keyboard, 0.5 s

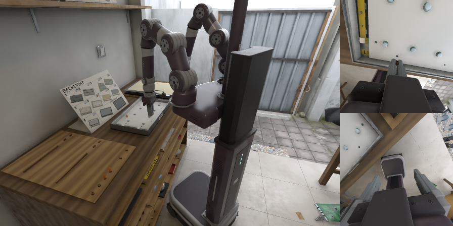R 96 485 1175, 0 100 0, 75 0 66, 94. L -128 563 980, 0 100 -2, 31 1 95, 7. Base. Camera 637, -1 50 87, 100 1 0

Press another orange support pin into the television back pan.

L> f2 w1 x7
